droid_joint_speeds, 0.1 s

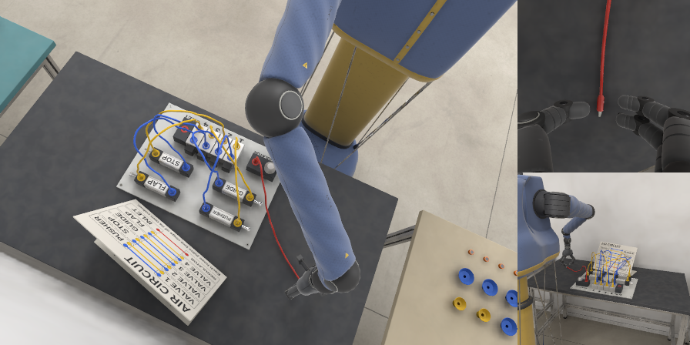R joints 83 -8 -124 62 -57 9 10, 795 198 41, -1 1 -100, -90 43 2, 40, tips 0 -32 158, 15 31 160, -15 30 160. Torso joints 923. Base. Camera 977 -18 1251, -33 -9 -94, -53 84 10

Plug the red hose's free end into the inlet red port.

[0.00, 0.00, 0.00, 0.00, 0.00, 0.00, 0.00, 0.74, 0.000, 0.000, 0.000, 0.000, 0.000, 0.000, 0.000, 0.000, 0.000, 0.000, 0.000, 0.000, 0.00]
